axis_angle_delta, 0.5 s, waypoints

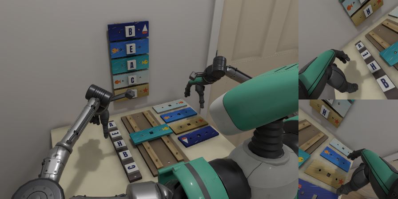R 510 -125 1088, 0 0 -100, 100 3 0, 96, tips 15 -9 123, 24 100 125, 6 103 125, -10 40 66, -22 39 60. L 482 302 1084, -1 0 -100, -100 0 1, 73, tips 15 -3 124, 24 -90 125, 6 -91 125, -10 -40 66, -21 -39 59. Base. Camera -214 417 1617, 79 -35 -51, -41 -91 0

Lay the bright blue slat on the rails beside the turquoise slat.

right position: 6.8 1.4 -6.6; gripper: 6.7; thumb: 0.0 1.8 0.1; index: 0.0 -1.3 0.0; middle: 0.0 -1.4 0.0; ring: 0.0 0.0 -0.1; little: 0.1 0.0 -0.1
left position: 0.0 0.0 0.0; gripper: 7.3; thumb: 0.0 0.0 0.0; middle: 0.0 -0.1 0.0; ring: 0.0 0.0 0.0; little: 0.1 0.0 0.0
base: 0.0 0.0 0.0
